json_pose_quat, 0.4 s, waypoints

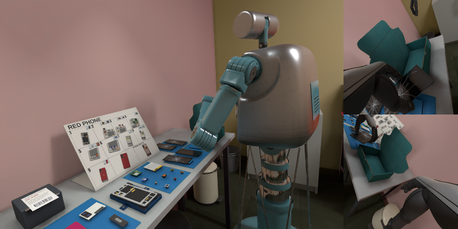R 390 -328 153, 0 0 -100, 81 59 0, 96, tips 15 -12 123, 21 106 124, 4 106 125. L 360 79 97, 0 0 -100, -86 52 0, 63, tips 15 -7 124, 21 -84 125, 4 -85 125. Base. Camera -271 951 433, 71 -68 -19, -70 -71 -9
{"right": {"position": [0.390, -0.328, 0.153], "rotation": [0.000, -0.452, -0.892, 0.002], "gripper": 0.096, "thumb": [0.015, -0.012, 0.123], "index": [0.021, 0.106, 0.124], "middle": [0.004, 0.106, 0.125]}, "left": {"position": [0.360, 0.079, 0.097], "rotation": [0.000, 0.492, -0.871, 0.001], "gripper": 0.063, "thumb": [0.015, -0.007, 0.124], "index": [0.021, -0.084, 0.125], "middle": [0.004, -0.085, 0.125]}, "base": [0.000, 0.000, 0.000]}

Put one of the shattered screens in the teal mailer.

{"left": {"position": [0.385, 0.005, 0.097], "rotation": [-0.002, 0.691, -0.723, 0.000], "gripper": 0.048, "thumb": [0.016, -0.027, 0.123], "index": [0.021, -0.072, 0.124], "middle": [0.004, -0.078, 0.124]}}
